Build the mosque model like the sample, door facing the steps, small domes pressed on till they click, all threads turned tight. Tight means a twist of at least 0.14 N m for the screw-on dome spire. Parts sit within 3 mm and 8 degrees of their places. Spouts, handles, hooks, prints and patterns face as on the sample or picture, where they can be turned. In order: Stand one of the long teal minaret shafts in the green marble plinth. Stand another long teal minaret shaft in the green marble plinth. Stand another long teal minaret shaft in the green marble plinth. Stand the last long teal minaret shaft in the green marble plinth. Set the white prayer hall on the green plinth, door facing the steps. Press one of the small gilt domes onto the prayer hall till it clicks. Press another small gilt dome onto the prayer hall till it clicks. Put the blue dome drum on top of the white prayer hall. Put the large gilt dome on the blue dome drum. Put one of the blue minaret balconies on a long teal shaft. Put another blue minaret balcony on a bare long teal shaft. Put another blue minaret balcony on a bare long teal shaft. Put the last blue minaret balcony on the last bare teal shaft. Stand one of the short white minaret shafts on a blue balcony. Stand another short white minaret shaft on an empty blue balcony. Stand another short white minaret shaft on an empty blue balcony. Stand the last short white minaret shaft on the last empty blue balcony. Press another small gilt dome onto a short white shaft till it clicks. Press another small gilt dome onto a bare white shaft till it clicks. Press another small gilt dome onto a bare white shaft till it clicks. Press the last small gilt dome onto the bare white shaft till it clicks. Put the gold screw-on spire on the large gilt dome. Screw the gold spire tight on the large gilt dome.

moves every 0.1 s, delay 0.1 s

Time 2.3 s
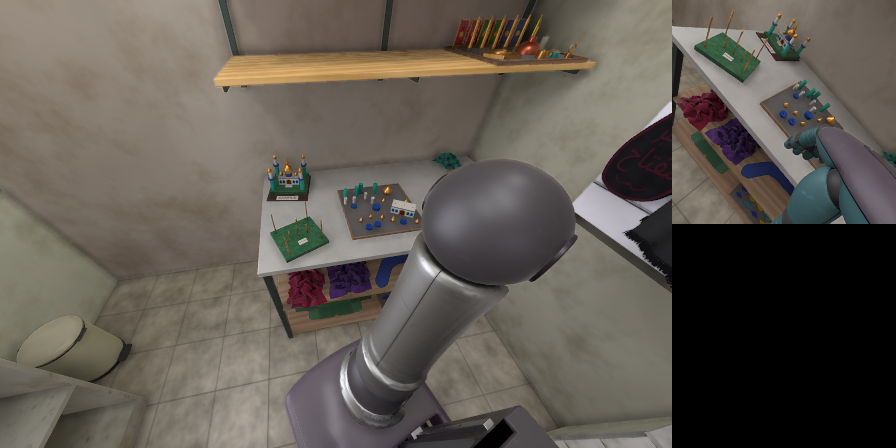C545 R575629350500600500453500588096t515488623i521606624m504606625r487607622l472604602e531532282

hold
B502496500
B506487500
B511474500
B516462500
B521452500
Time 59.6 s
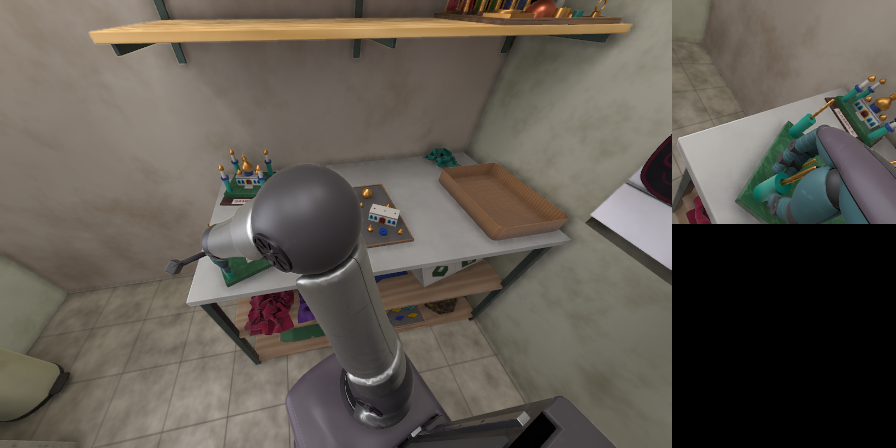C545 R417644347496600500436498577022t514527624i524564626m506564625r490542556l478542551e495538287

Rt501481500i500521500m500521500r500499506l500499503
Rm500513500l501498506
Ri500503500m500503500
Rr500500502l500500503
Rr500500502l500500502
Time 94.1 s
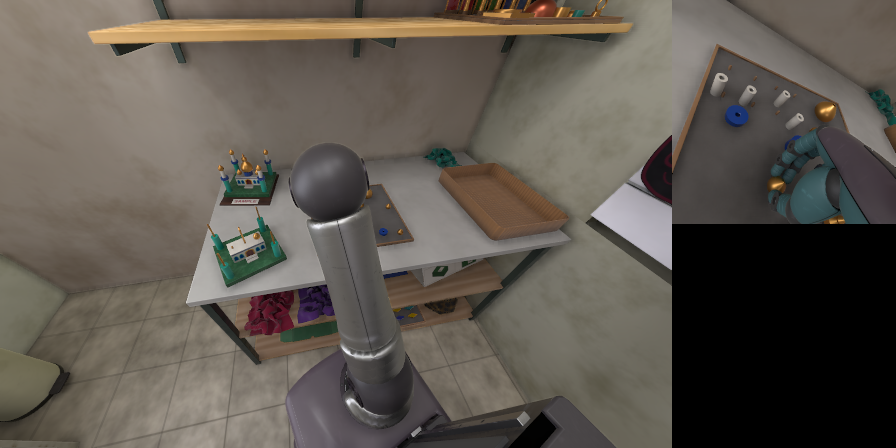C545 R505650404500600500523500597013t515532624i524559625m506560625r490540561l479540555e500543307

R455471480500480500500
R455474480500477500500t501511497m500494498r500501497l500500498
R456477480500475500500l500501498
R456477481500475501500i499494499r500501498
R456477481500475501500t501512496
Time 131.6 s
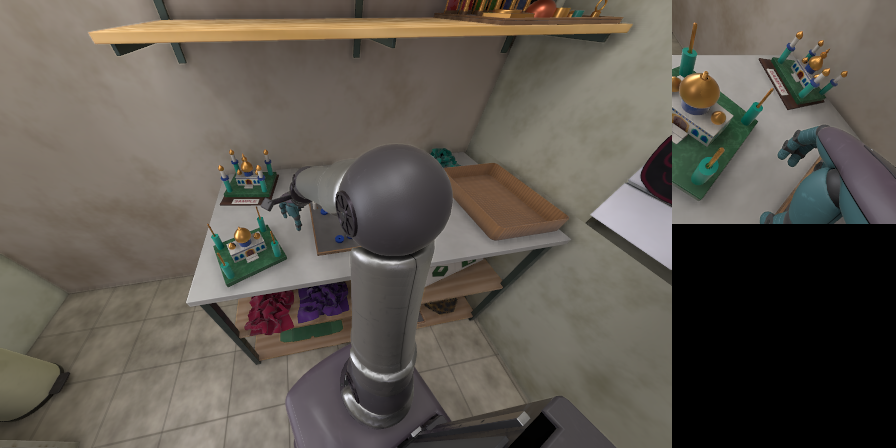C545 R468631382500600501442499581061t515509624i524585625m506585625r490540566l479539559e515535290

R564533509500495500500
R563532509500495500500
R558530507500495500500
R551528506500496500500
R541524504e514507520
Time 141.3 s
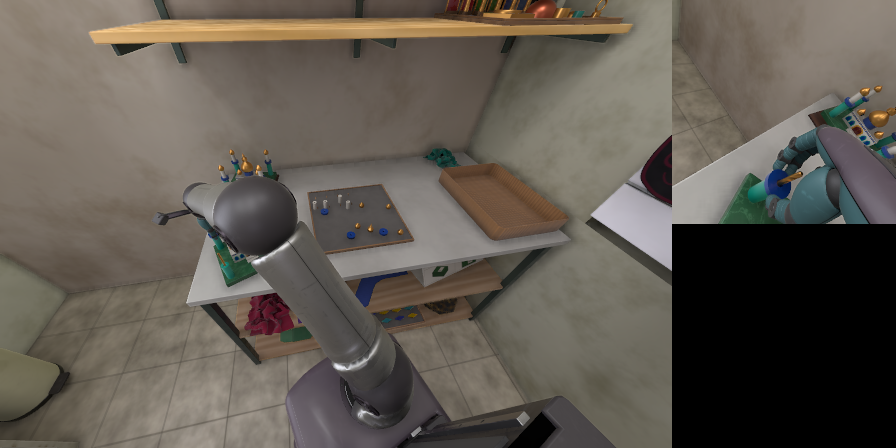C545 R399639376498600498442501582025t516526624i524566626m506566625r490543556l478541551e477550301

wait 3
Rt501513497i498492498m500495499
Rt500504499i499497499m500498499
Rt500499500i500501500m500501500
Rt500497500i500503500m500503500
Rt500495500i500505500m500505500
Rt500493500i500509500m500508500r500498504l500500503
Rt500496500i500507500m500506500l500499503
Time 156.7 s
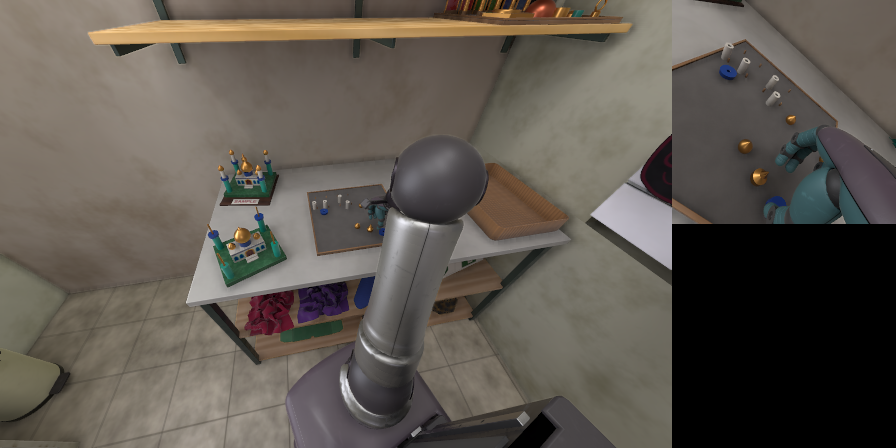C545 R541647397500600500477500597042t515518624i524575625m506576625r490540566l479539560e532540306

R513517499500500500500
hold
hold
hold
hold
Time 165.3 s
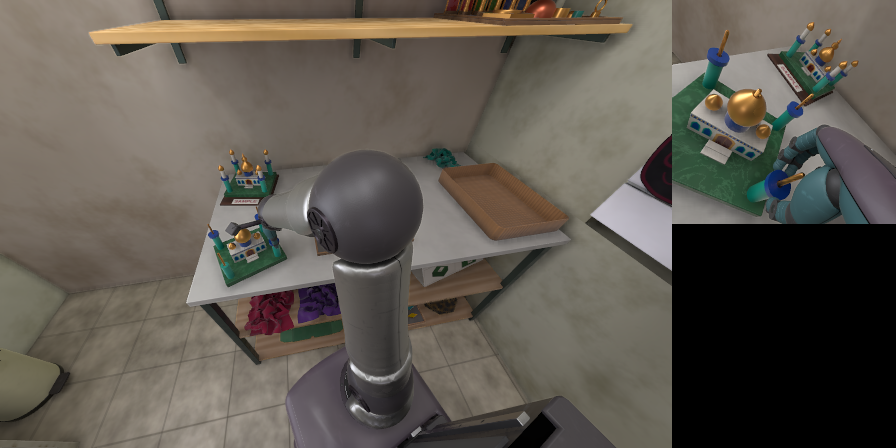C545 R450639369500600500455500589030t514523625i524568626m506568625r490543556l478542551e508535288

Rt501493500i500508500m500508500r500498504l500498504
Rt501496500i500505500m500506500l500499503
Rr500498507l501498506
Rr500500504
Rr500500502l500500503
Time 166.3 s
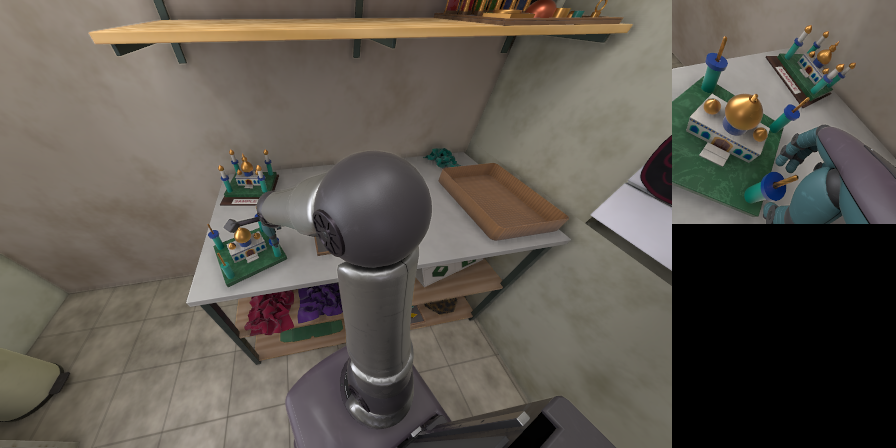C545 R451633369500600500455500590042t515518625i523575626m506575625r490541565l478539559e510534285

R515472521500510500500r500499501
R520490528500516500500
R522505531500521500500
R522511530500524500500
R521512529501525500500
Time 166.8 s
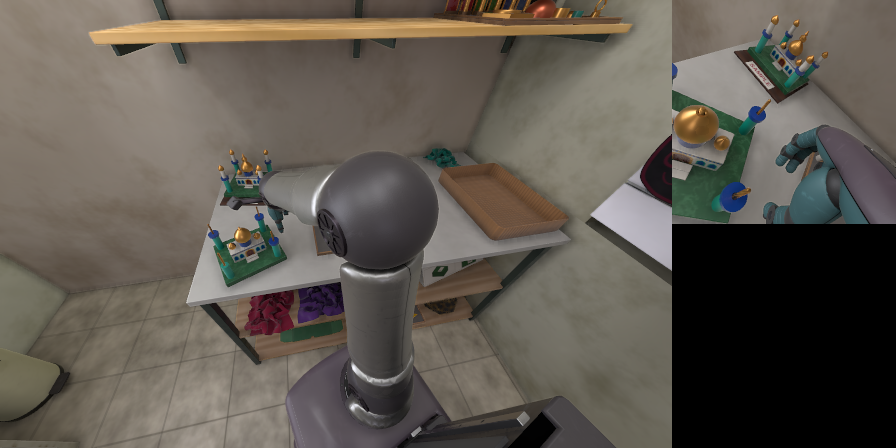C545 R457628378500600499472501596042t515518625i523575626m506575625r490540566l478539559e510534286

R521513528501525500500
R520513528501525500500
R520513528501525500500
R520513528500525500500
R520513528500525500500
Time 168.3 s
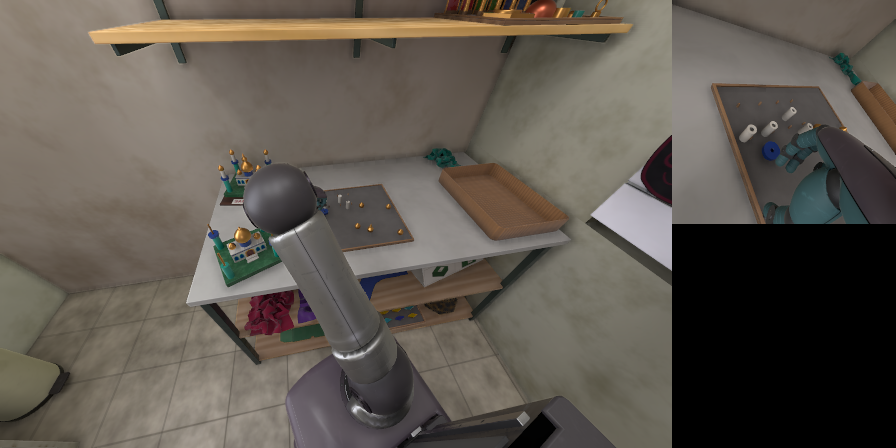C545 R480644412500600500568500573042t515518625i523575626m506575625r490540566l478539559e482552311

R520513527501523500500
R520514526500520500500
R518515524500514500500
R515515520500509500500
R510511513
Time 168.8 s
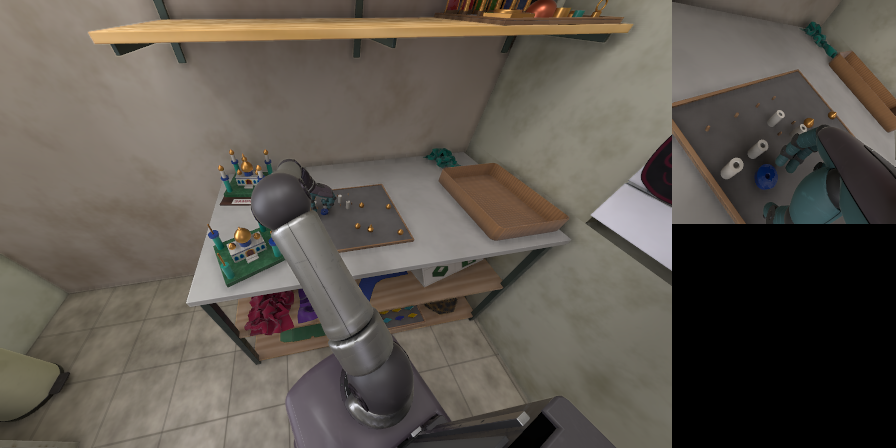C545 R487650422500600500586500551042t515518625i523575626m506575625r490540566l478539559e478563324

hold
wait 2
R501499500
hold
R501501500
R501505500
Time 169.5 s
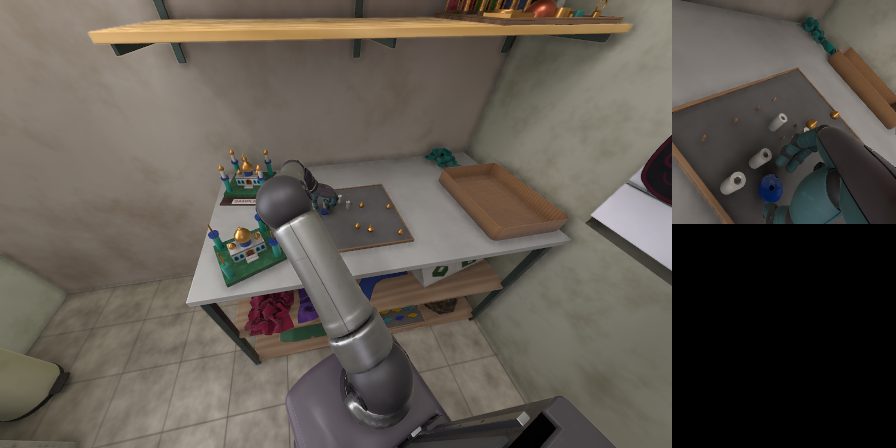C545 R489652425500600500587500549042t515518625i523575626m506575625r490540566l478539559e478567327

R501508499
R501511499
R501510499
R501509499
R501506499
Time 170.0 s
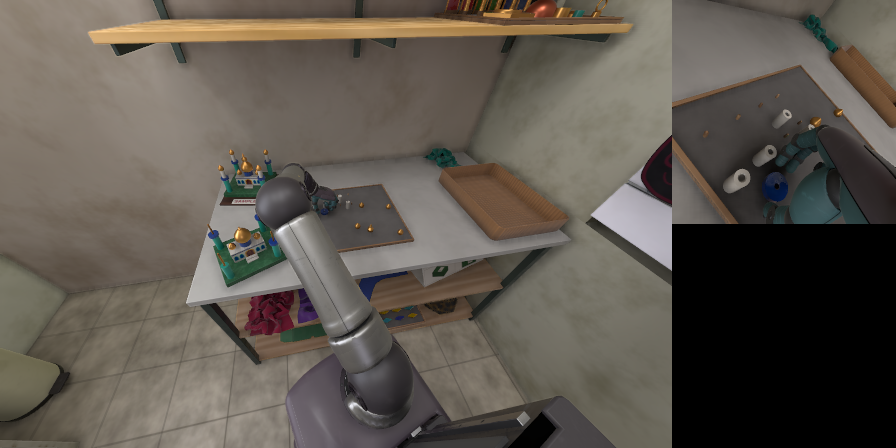C545 R489656425500600500587500549042t515518625i523575626m506575625r490540566l478539559e477568328

hold
hold
hold
Rt500506500i500494500m501495500
hold
Ri500494500m500495500
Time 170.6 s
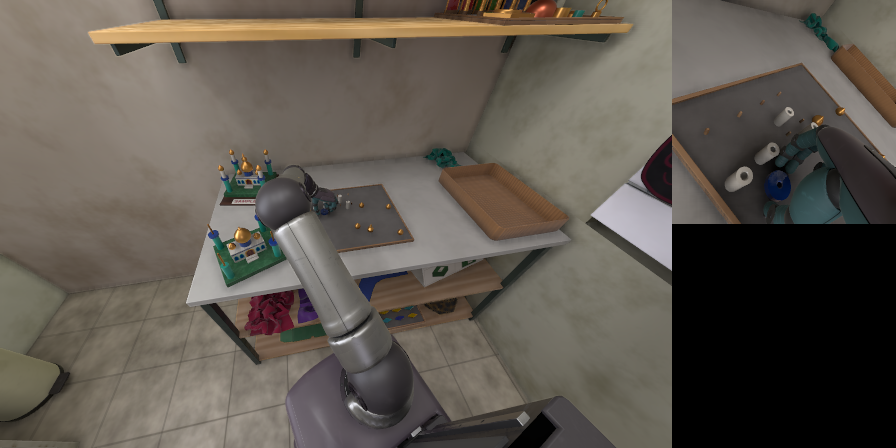C545 R489657425500600500587500549034t515522625i523571626m507572626r490540566l478539559e477569328

Rt500505500i500494500m500494500
Rt500504500i500494500m500494500
Rt500500499i500498500m500494500
Rt500505499i500497499m500498499
Rt501512497i499495498m500497498r500500498l501500499
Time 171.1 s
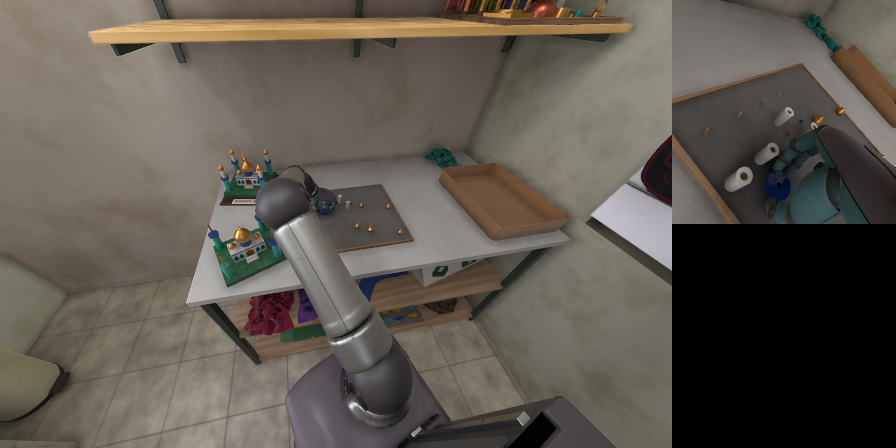C545 R489657425500600500587500549028t515523624i524566626m506566626r490540566l478539559e477569328

Rt502519495i499492497m500495497r500500497l501500497
Rt502519495i499491498m499493497
R500498499m499492497r500500497
R499488498t501517496i499490498r500500497l501500498
R496478495500499500500l501501498
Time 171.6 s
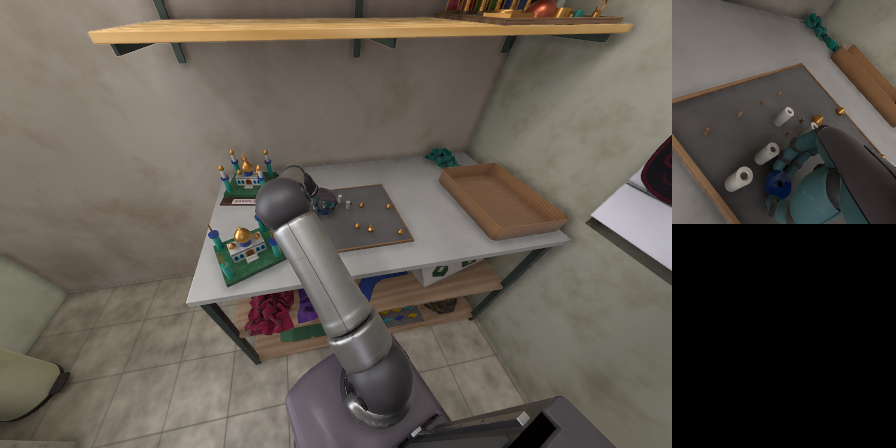C545 R489656425500600500587500549025t515526624i524566626m506567625r490540562l479539556e477568328

R486469484500495500500r500500497l500500498
R475467471500490500500l500500498
R467469462500484500500r500501497l500500498
R464472459500480500500
R464475459500477500500
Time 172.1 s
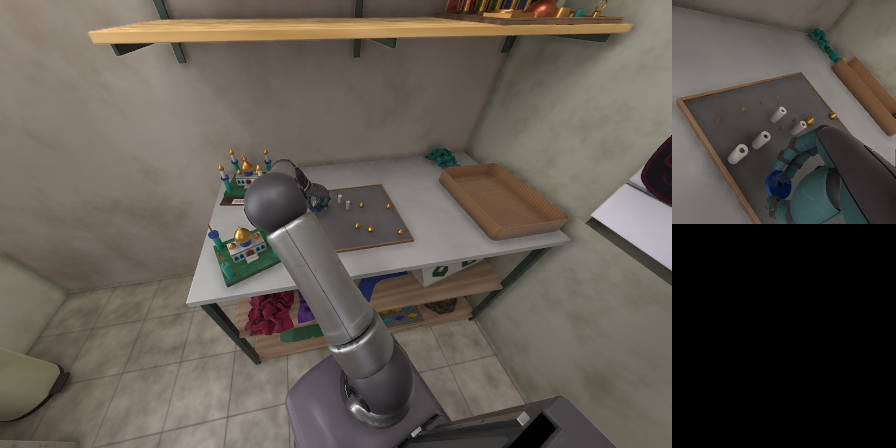C545 R479644415500600500579500561025t515526624i524566626m506567625r490541558l479540553e478557316

R464476459500476500500r499501499l500501499
R464476459499475500500
R464476459499475500500
R464476459499475500500r500501499l500501499
R465477459500475500500
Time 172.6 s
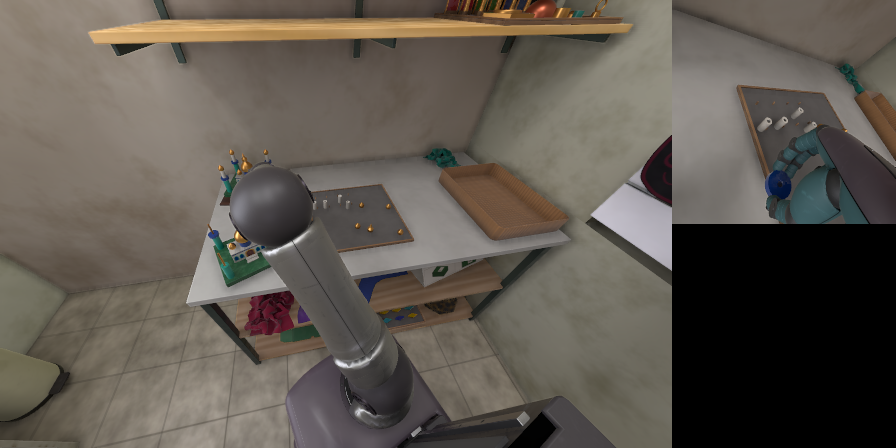C545 R466636400500600500557500582025t515526624i524566626m506567625r490541557l478541552e482548303

R465477459500475500500
R464477459500475501500
R464476460500475501500
R464476460500475501500
R465476460500475500500
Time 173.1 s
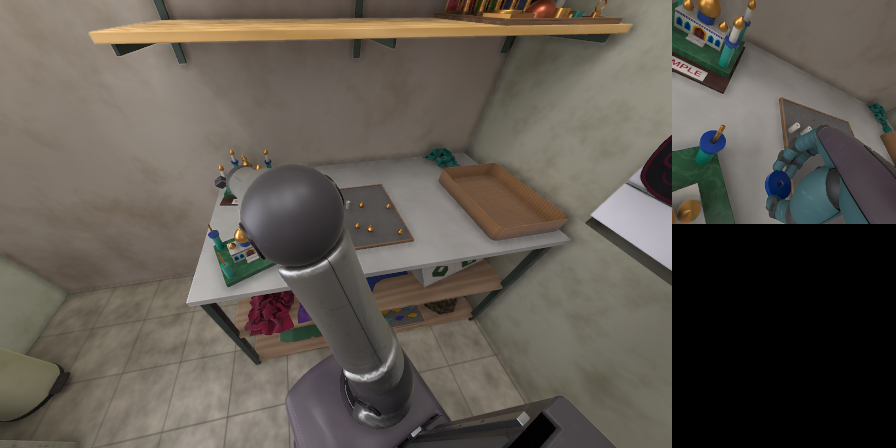C545 R451627384500600500526500597025t515526624i524566626m506567625r490542556l478542551e491540290

R465476459500475500500
R464476459500475500500
R464476459499475500500
R464477459499475500500
R464479458500475500500
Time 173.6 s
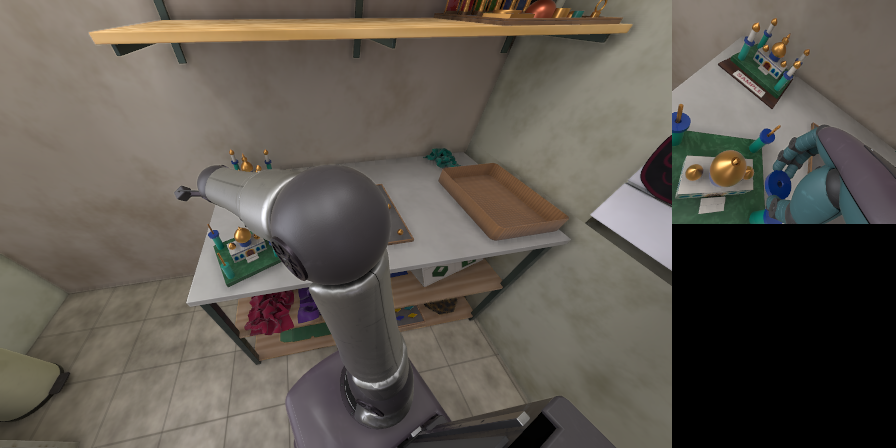C545 R436618368500600500491500600025t515526624i524566626m506567625r490542556l478542551e500536283

R463484457500476501500
R461491456500477501500
R464505459500482501500
R470517466500488500500
R481526477
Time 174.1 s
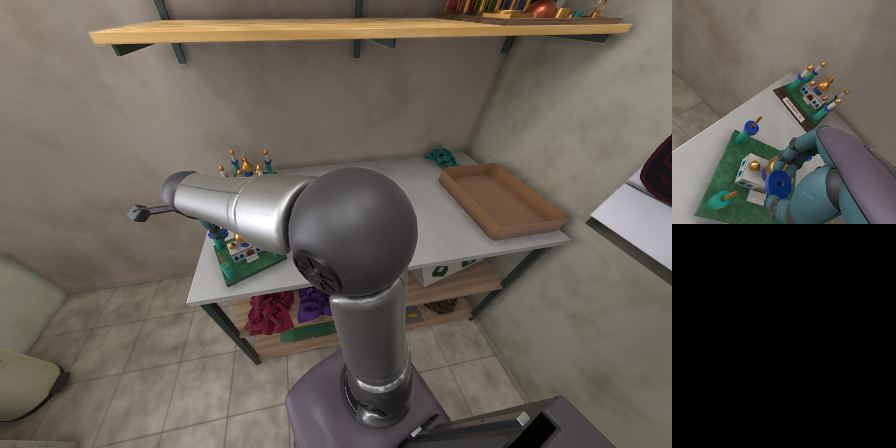C545 R421614352500600500462500592025t515526624i524566626m506567625r490542556l478542551e505535280

R490527486
R497519494
hold
R501503499
hold
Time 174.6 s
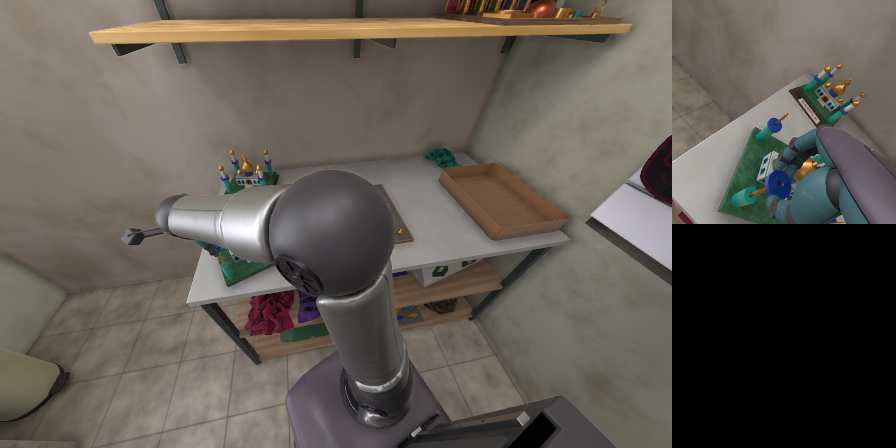C545 R417622347500600500459500591025t515526624i524566626m506567625r490542556l478542551e501535281

hold
Ri498490497m500493498r500501499
R501499499500500501500
R501500499500500503500
R502502498499500504500
R502506499
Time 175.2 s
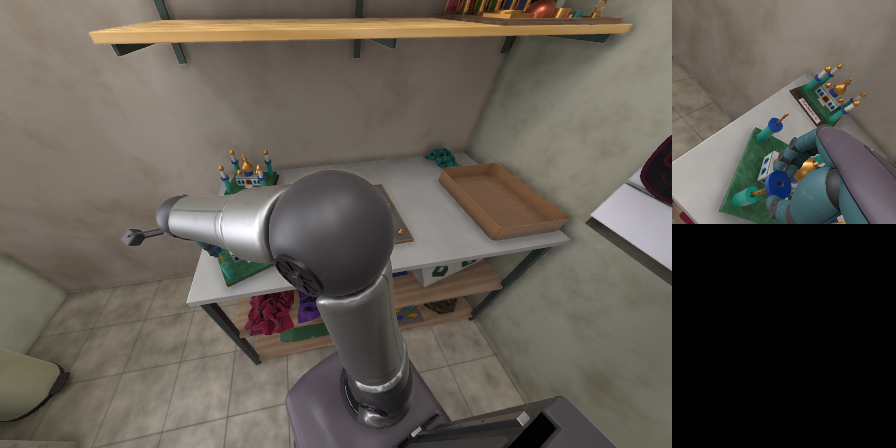C545 R417623347499600500459500591025t515526624i523566626m506567625r490543556l478542551e501535280

R502509499
R501512499
R501513500
R501515499
R501517499
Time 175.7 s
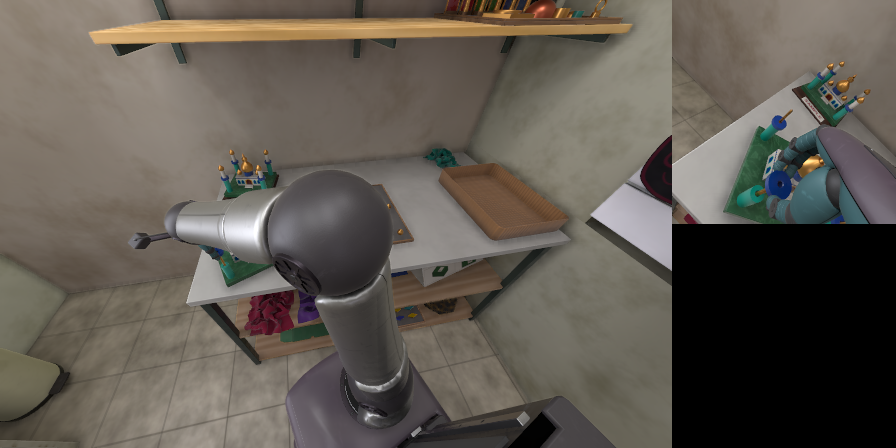C545 R417627347497600499459500591025t515526624i523566626m506567625r490543556l478542551e500536281

R502520499
R501520499
R501518499
R501516499
R502514499
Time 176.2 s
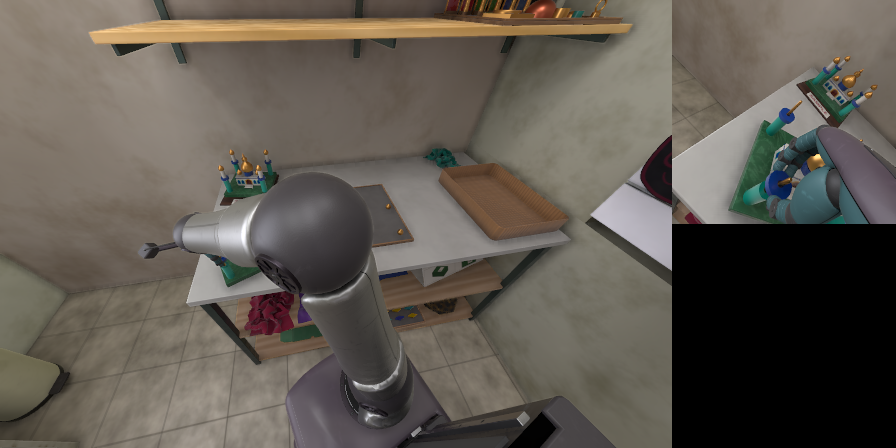C545 R417634347497600499459499591025t514526624i523566626m506567625r490543556l478542551e496537282

R501511499
R501508500
hold
hold
hold
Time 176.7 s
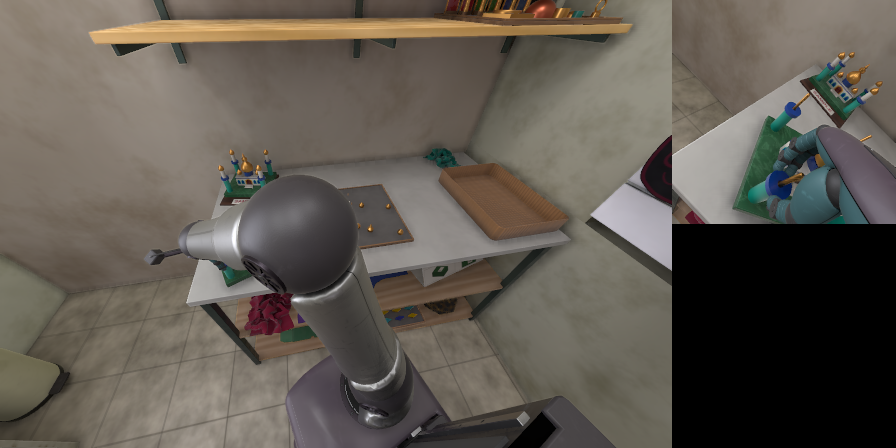C545 R417638347497600499459500591025t514526624i523566626m506567625r490543556l478542551e494538282

hold
Rt502513497i499492498m500494498
Rt501504499i500497499m500498499
Rt500499500i500501500m500501500
Rt500497500i500503500m500503500
Rt500495500i500505500m500505500
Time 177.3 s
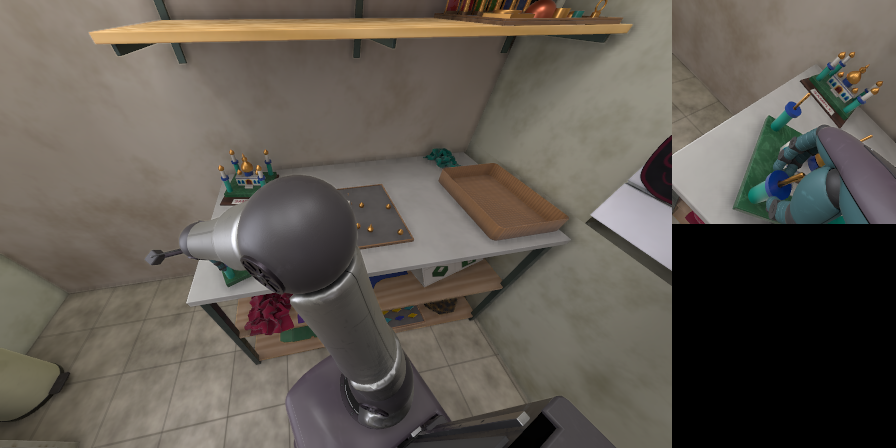C545 R417639347497600499459499591028t514524624i524567626m506568625r490543556l478542551e494538282

Rt500492500i500510500m500508500r500498504l501498502
Rt500495500i500507500m500506500r500499503l501498505
Rt501498500i500503500m500503500r500498507l500499504
R502498499r500499504l500499503
R502487499
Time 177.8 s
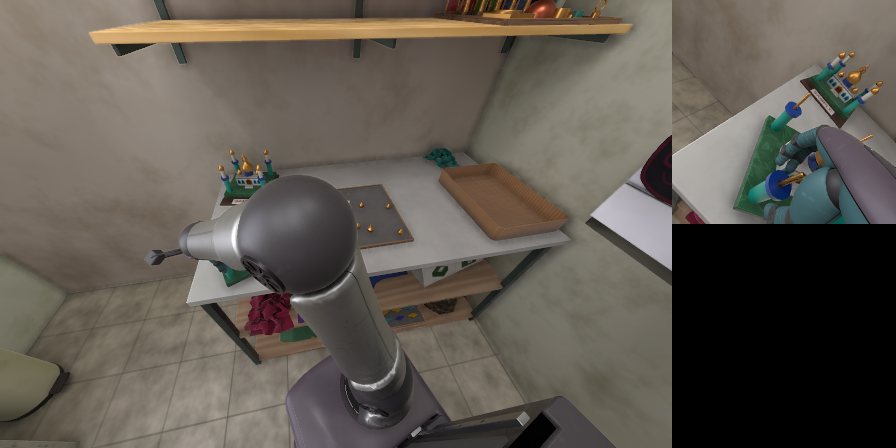C545 R417639347497600499459500591042t515518624i524575626m506576625r490540562l478540555e494538282

R502473500r500500502l500500502
R502455502r500500502l500500502
R505444506r500500502
R515448519r500500502l501500502
R527460535500501500500r500500502
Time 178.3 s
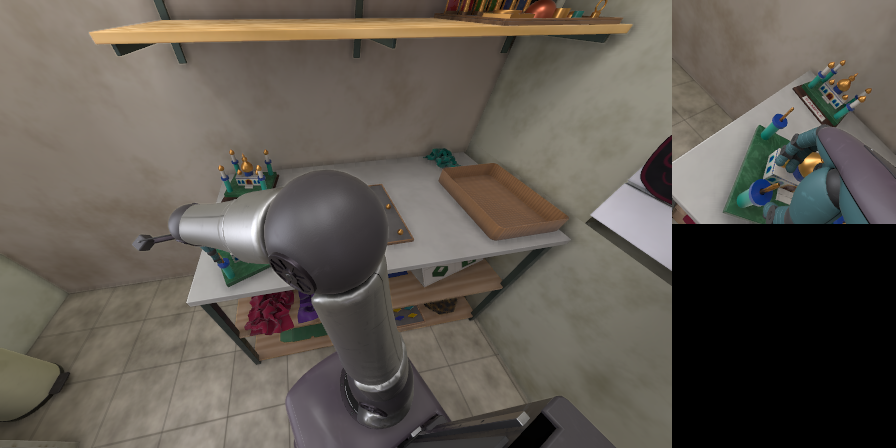C545 R418623349497600499459499591042t515518624i524575626m506576625r490540564l478539558e502535281

R537480549
R542497556500502499500l500500501
R543510559501502499500
R544518559501503499500
R544521559501503499500
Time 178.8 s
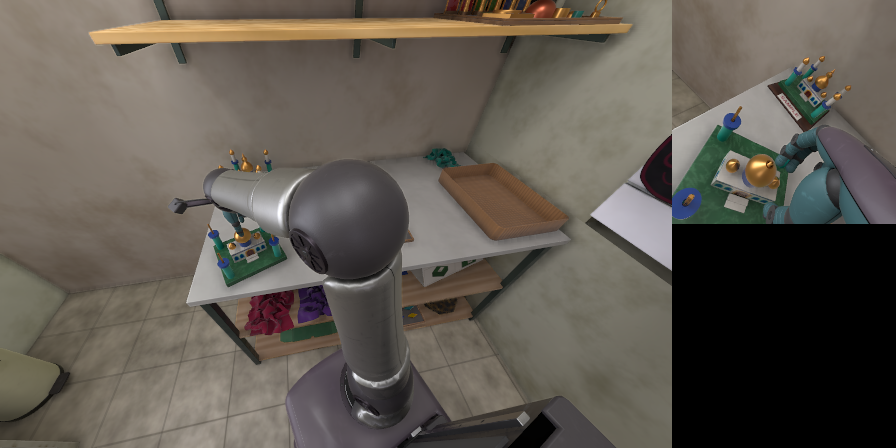C545 R431620368498600499460500592042t515518624i524575626m506576625r490540566l479539560e504535284

R544522559500503500500
R544522559500503500500
R544521559500503500500
R544522559501503499500
R544521559501503499500
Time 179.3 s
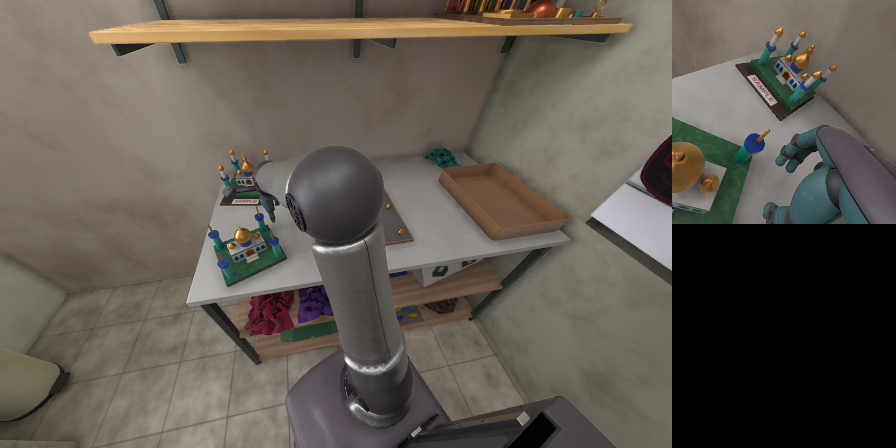C545 R450630394499600499465500594042t515518624i524575626m506576625r490540566l479539560e501539299

R544522559501503499500
R544522559500503500500
R543522558500503500500
R543522558501503500500
R540521553
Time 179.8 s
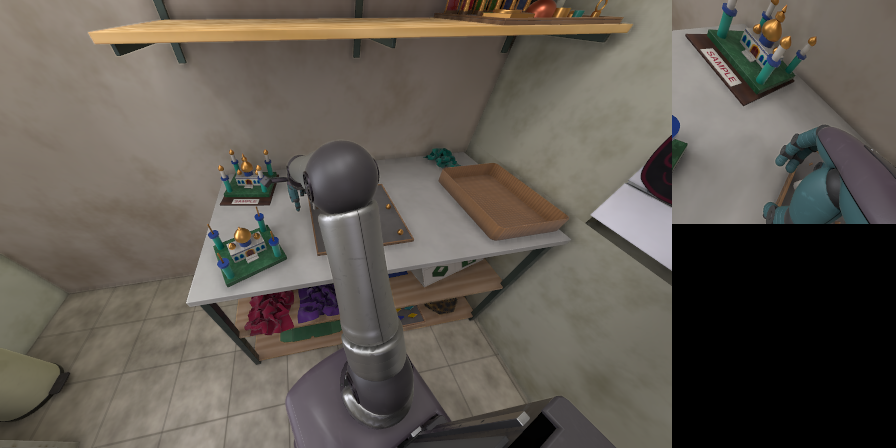C545 R465638415500600499468501595042t515518624i524575626m506576625r490540566l479539560e503545314

R536519548501502500500
R529517538
R521515528
R513511516
hold
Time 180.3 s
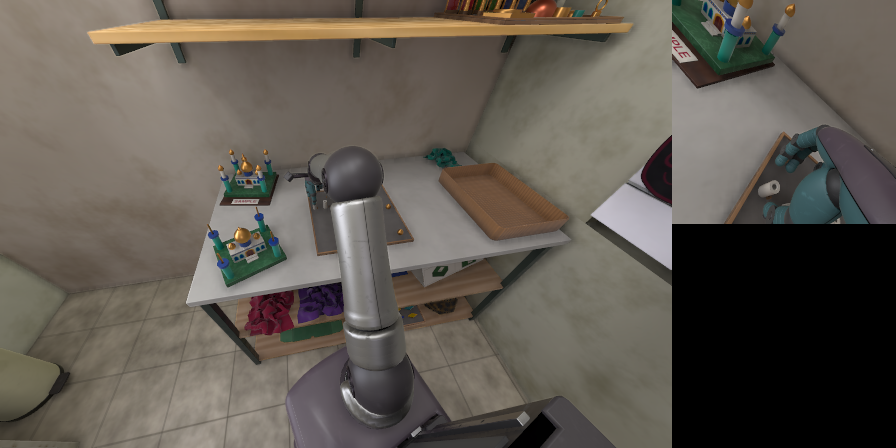C545 R477646432500600500470500595042t515518624i524575626m506576625r490540566l479539560e508555330

hold
hold
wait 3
R499499499
hold
hold
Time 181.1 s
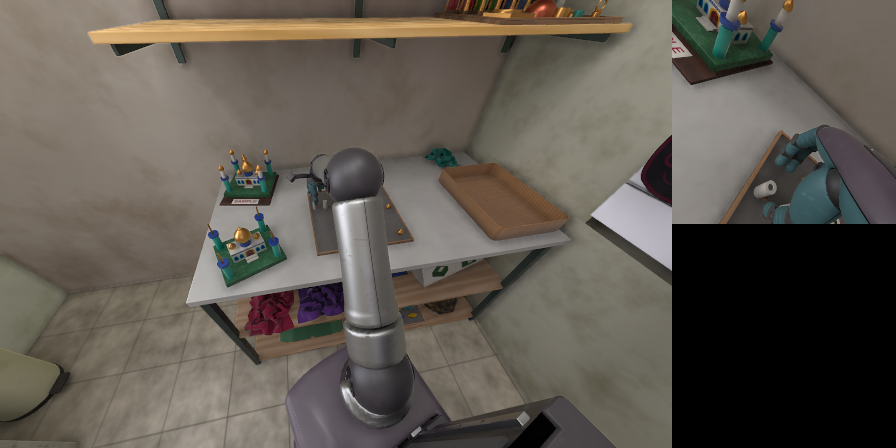C545 R478647433500600500470500595042t515518624i524575626m506576625r490540566l479539560e508555330

hold
hold
R501505499t500505500i500493500m500495500
R501511498
R501516498t500505500i500493500m500495500
R501516499t500504500m500495500
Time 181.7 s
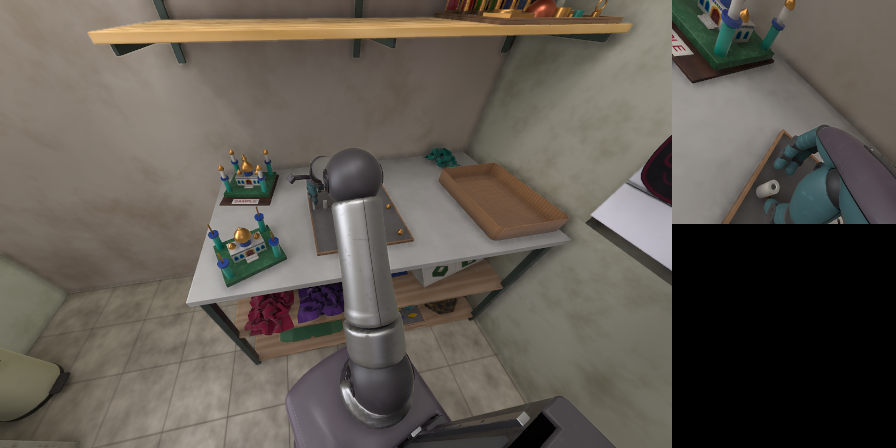C545 R478649433500600500470500595033t515522624i524569626m506571625r490540566l479539560e508556331

R501514499t500504500
R501511499i500498499m500498499
R501507499t500508498i499496498m500496498r500500498l500500498
Rt500501500i500501500m501500500r499500500l501500500
Rm500500501
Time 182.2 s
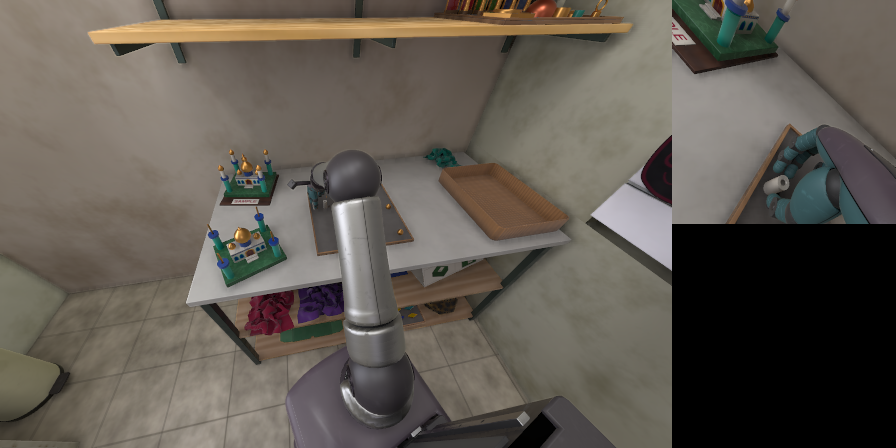C545 R478654433500600500470500595021t515529624i523564625m506566624r490540565l478539559e508558333

Rr500500501l500500501
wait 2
Rt500505500i500494500m500495500
hold
Rt500505500i500494500m500494500
Rt500504500i500494500m500494500
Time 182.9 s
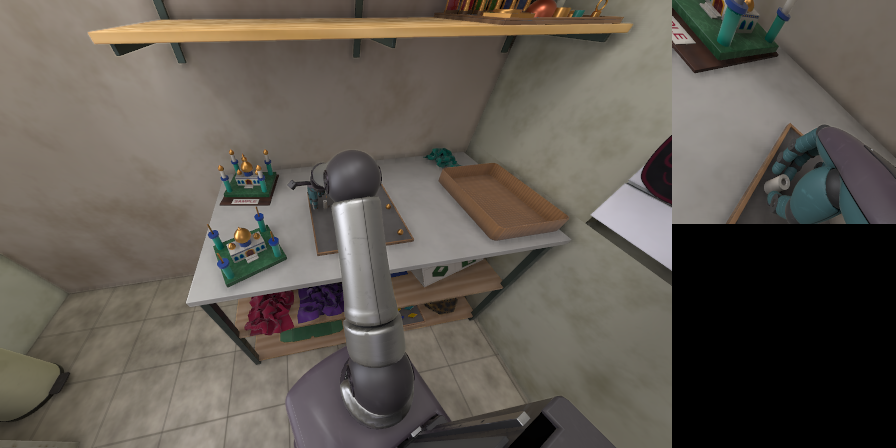C545 R478654433500600500470500595016t515531624i524562626m506562626r490540566l478539560e508558333

Rt500504500i500494500m500495500
Rt500504500i500493500m500494500
Rt500502499i500498499m500498499
Rt500508497i499497498m500497498r500500499l501500499
R500500499t501514495i498495497m500496497r500500497l501500497
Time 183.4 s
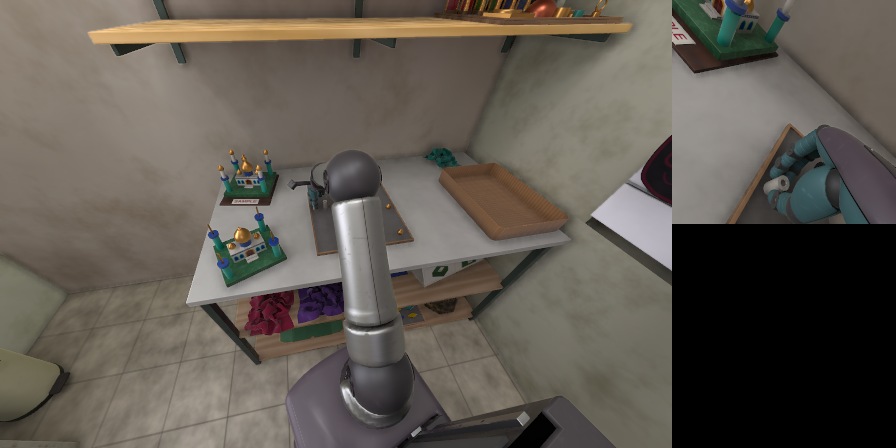C545 R478654433500600500470500595010t515532625i524557626m506557626r490540566l478539560e508558333

Rm500495497
R499493499i499493498m500494497r500500497
R498482498r500500497l501500498
R490471492l501500498
R477464482500499500500r500500497l500500498
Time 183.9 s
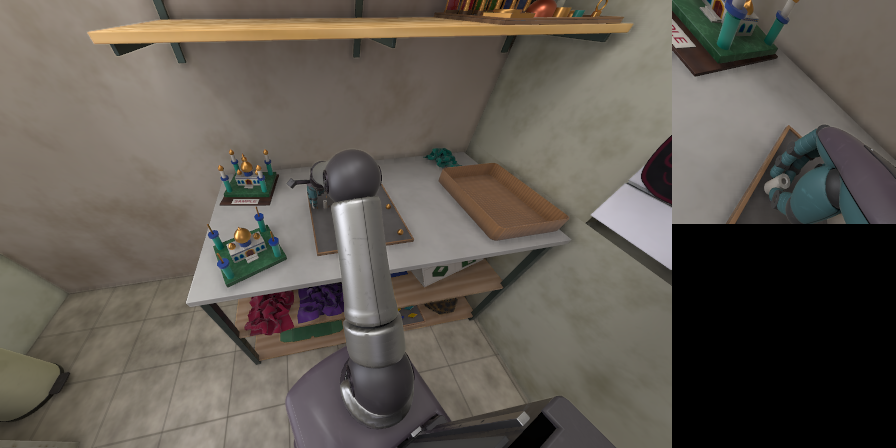C545 R477650432500600500470500595008t515534624i524557626m506557625r490540561l479539555e508556331

R463461473500497500500r500500497l500500498
R454461466500495500500
R450461464500494500500r500501497l500501498
R449462462500494500500
R448463462500493500500
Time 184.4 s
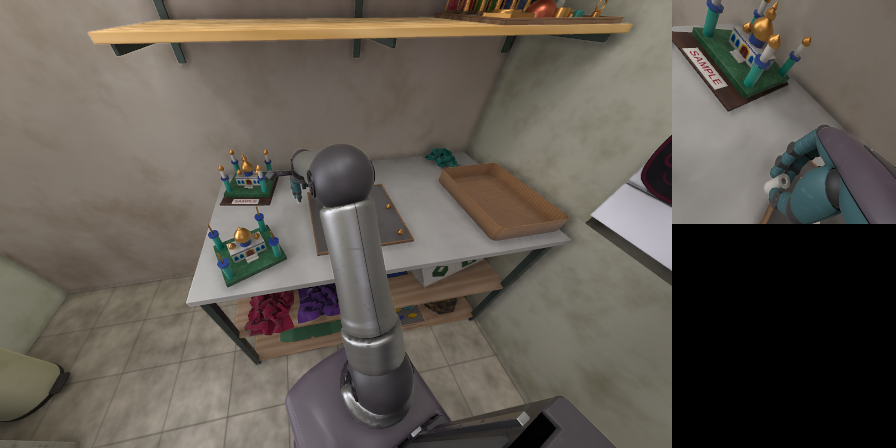C545 R460635420500600500464500593008t515534624i524557626m506557625r490541557l479540553e502548319

R448463462500493500500r499501499l500501499
R448463462499493500500
R448462462499493500500
R448462462500493500500t502512497r500502499l500501499
R448462462500493500500
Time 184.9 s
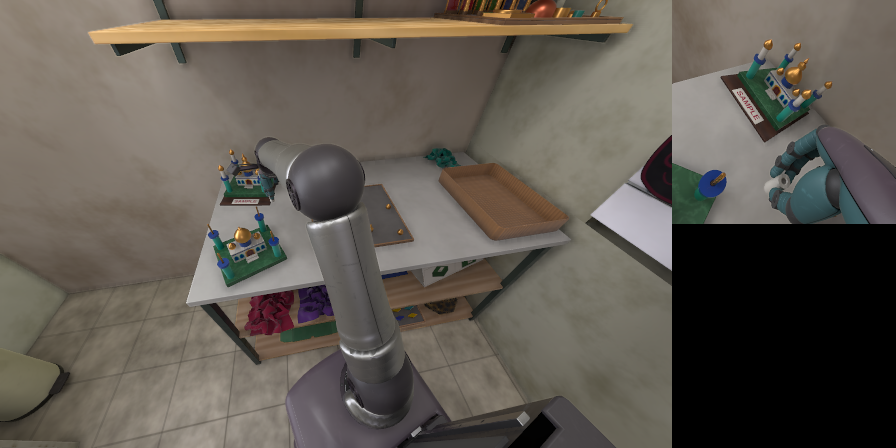C545 R441622407500600500456500590008t515534624i524557626m506557625r490541557l478541552e498544310

R448464462500494500500
R448464462500494500500
R447468461500494500500
R446472460500493500500
R445483459500493501500
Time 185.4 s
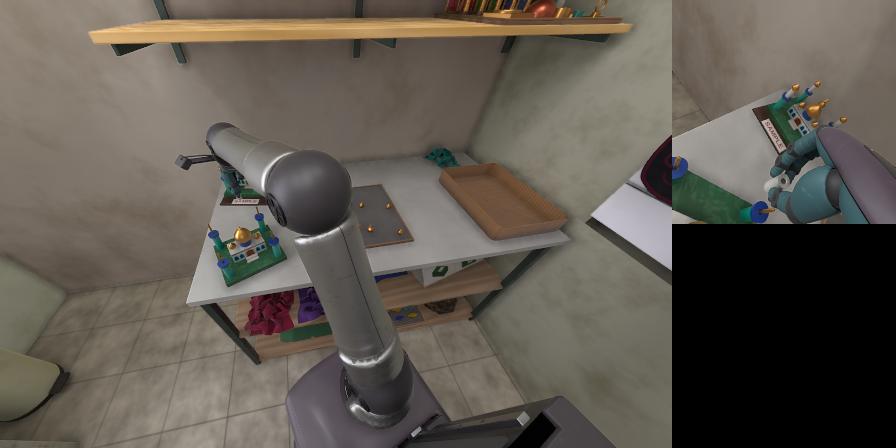C545 R418607390501600500448500585008t516534624i524558626m506557625r490543556l478542551e493543302

R445497459500494501500
R451514464499495501500
R463529473
R477536483
R489537490
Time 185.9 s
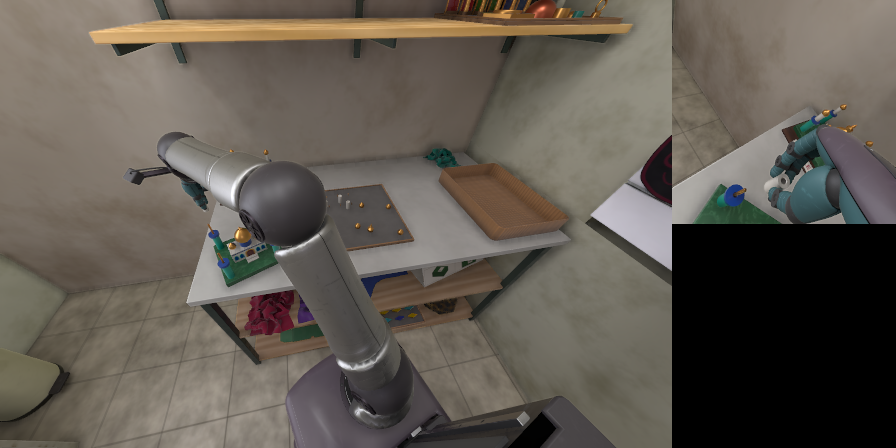C545 R399612377500600499443500582008t516534624i524558626m506557625r490543556l478542551e485545300

R496528495
hold
R501507499501500500500
hold
hold
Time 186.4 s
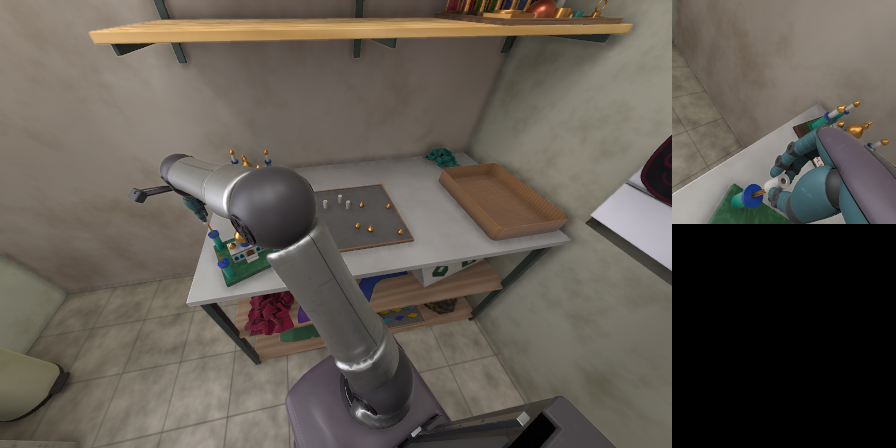C545 R398620376500600500443500582008t516534624i524558626m506557625r490543556l478542551e483546300

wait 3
R502498500
hold
hold
R503499500499500502500
R504501500499500504500
R504504500499500504500t500512496i498492497m500495498
R504507500
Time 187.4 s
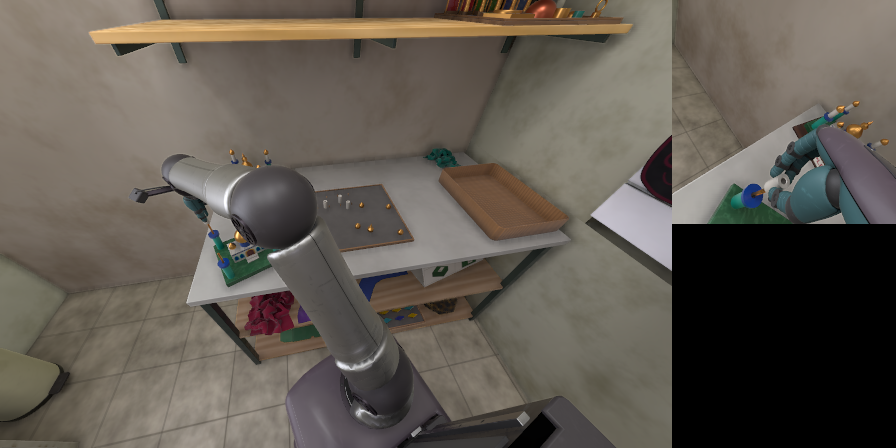C545 R398620376499600500443499582008t516534624i524558626m506557625r490543556l478542551e484546301

R502509499
R502512499
R501514499
R501516500
R501517500
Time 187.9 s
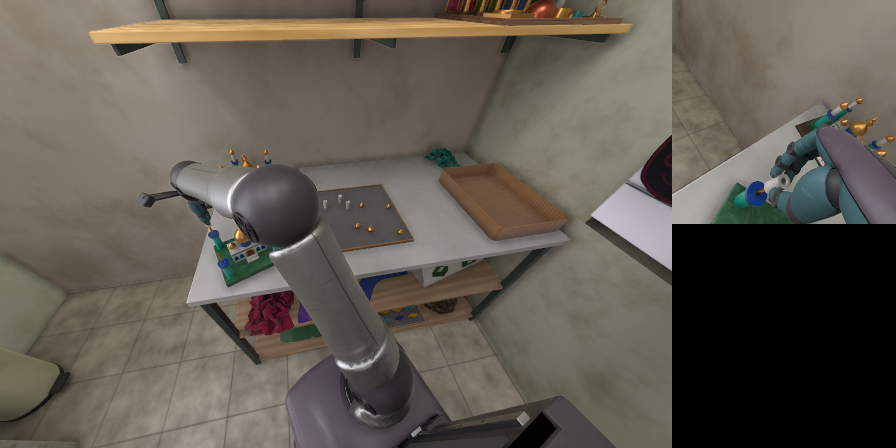C545 R399624376496600499443499582008t516534624i524557626m507558625r490543556l478542551e484546301

R502516500
R502514500
R502512500
R501510500
R501508499
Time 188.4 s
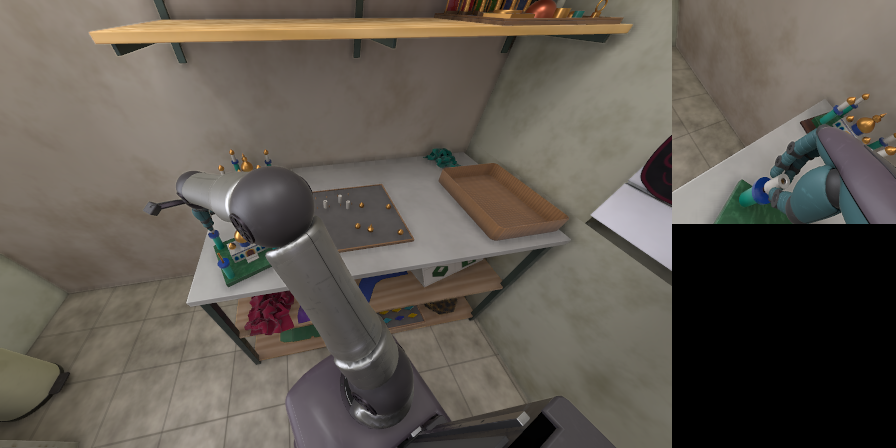C545 R399631376496600499443499582008t516534624i524557626m507558625r490543556l478542551e482547302

hold
hold
hold
Rt501510497i498495498m499496499
Rt500503499i499498499m500499499
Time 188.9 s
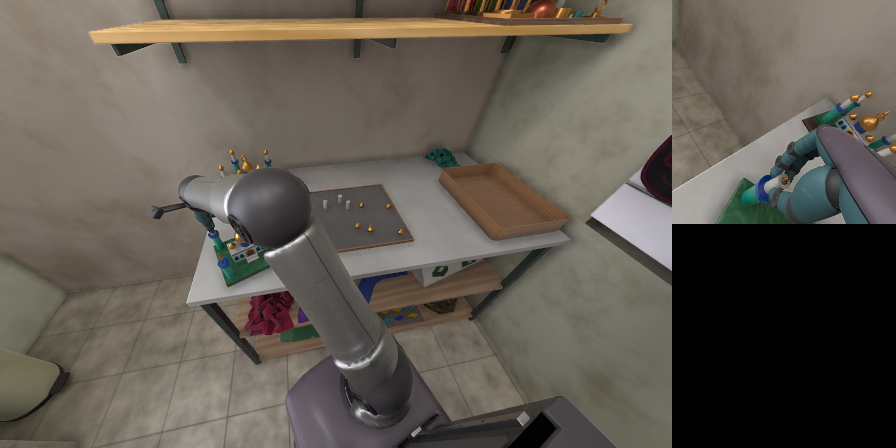C545 R399632376496600499443499582008t516534624i524557626m507558625r490543556l478542551e482548302

R502499500t500499500i500501500m500501500
Rt500497500i500503500m501503500
Rt500495500i500505500m500505500
Rt500492500i500510500m500509500r500498504l500498504
Rt500495500i500507500r500499504l500499503
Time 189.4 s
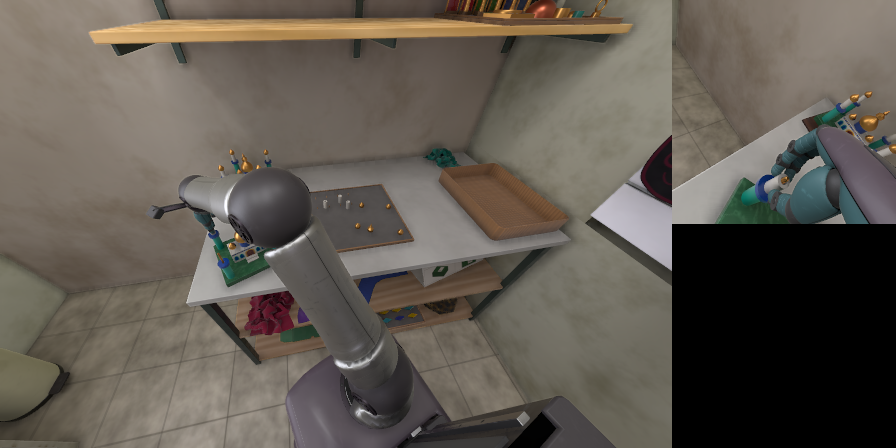C545 R399632376496600499443499582017t515530624i524562626m507562625r490543556l478542551e482548302

Ri500504500m500504500r500498507l501498506
Rr500500504l500500503
Ri500499500r500500504l500500503
R501497499r500500502l500500502
R501486500r500500502
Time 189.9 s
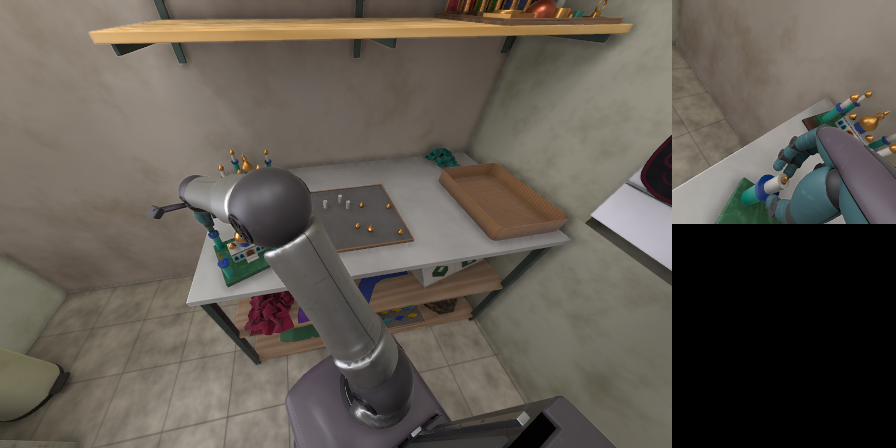C545 R399632376496600499443499582026t515526624i524567626m507567625r490541563l478540557e482548302

R502473500
R507457504r500499501l501500501
R516449509r500499501
R532453519500502500500
R547467528500503500500r500500501l500499501
